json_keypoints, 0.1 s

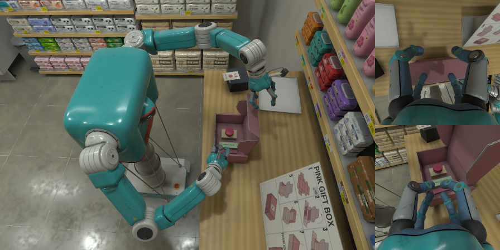R 446 -115 998, 24 85 -46, 57 -51 -64, 21, tips 0 -17 124, 17 0 123, 0 17 123, -20 0 124. L 597 30 1176, 38 -17 -91, 60 -70 38, 72, tips 0 43 123, 42 0 123, 0 -42 124, -42 0 123. Base. Camera 382 -563 1891, -9 54 -84, 99 9 -5
{"right": {"points": [416.4, -217.2, 1053.3, 434.1, -104.5, 1011.0, 457.4, -125.2, 985.0], "thumb": [0.0, -16.7, 123.6], "index": [16.5, 0.0, 123.3], "middle": [0.0, 17.3, 123.3], "ring": [-19.8, 0.0, 124.1]}, "left": {"points": [551.5, 51.4, 1285.3, 624.1, -1.9, 1193.6, 569.2, 62.8, 1158.5], "thumb": [0.0, 43.0, 123.3], "index": [42.1, 0.0, 123.4], "middle": [0.0, -42.2, 123.5], "ring": [-42.4, 0.0, 123.3]}, "base": [0.0, 0.0, 0.000]}

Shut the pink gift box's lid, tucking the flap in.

{"right": {"points": [419.7, -248.6, 1053.1, 428.2, -133.5, 1014.5, 453.5, -151.3, 988.3], "thumb": [0.0, -16.5, 123.5], "index": [16.7, 0.0, 123.6], "middle": [0.0, 17.2, 123.1], "ring": [-16.5, 0.0, 122.9]}, "left": {"points": [560.8, -2.3, 1269.9, 636.7, -39.2, 1173.0, 576.8, 25.0, 1145.3], "thumb": [0.0, 43.1, 123.3], "index": [42.4, 0.0, 123.4], "middle": [0.0, -42.4, 123.5], "ring": [-42.4, 0.0, 123.2]}, "base": [0.1, 0.0, 0.000]}
